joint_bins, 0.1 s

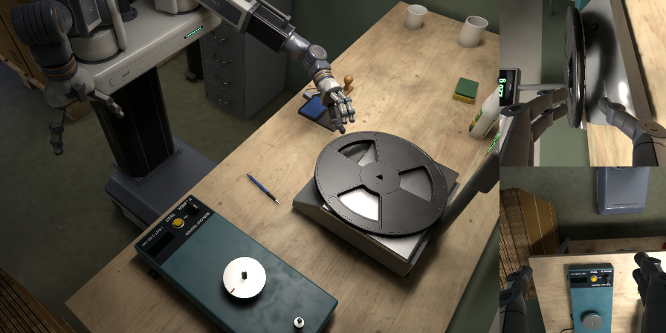R joints 37 115 34 0 -115 -127, 382 -417 311, 0 0 -100, 0 100 0, 126, tips 0 -75 146, 12 74 147, -12 74 147. L joints 11 69 105 92 -43 -106, 730 133 120, 81 -53 -24, -20 14 -97, 37, tips 0 28 145, 12 -26 146, -12 -26 146. Torso joints 708. Camera 1014 -648 897, -40 49 -78, 78 63 0

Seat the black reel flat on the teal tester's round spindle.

128 128 128 128 128 128 255 128 128 128 128 128 128 128 128 128 127 128 131 128 129 128 75 128 128 128 128 128 128 128 128 128 128
